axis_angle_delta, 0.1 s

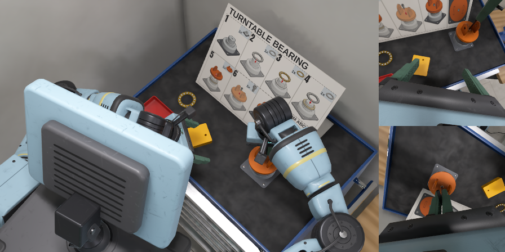R 481 -169 136, 0 -1 -100, -42 91 -1, 5. L 414 5 123, 44 -41 -80, -68 -73 0, 106. Base. Camera -36 -322 1332, 35 28 -89, 53 -85 -6

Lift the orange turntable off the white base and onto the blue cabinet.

right position: -0.1 0.1 1.2; rotation: 0.00 0.00 -1.00 4.0; gripper: 0.0
left position: 0.0 0.0 0.0
